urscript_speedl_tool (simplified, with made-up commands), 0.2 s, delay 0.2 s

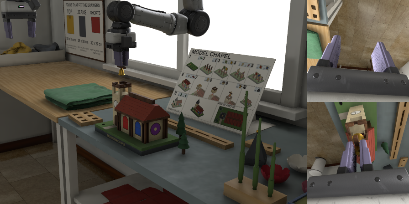R -111 203 1306, 0 100 1, 81 0 59, 11. L -433 101 1237, 0 100 0, -80 0 -60, 62. Base. Camera 459, 0 26 97, 100 -1 0

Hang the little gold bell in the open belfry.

right: speedl(in_tool([-0.005, -0.002, 0.003, 0.00, 0.00, 0.00]), a=5)
right: rq_move(255)
left: speedl(in_tool([0.000, 0.000, 0.000, 0.00, 0.00, 0.00]), a=5)
left: rq_move(88)
set_base([0.000, 0.000, 0.00])
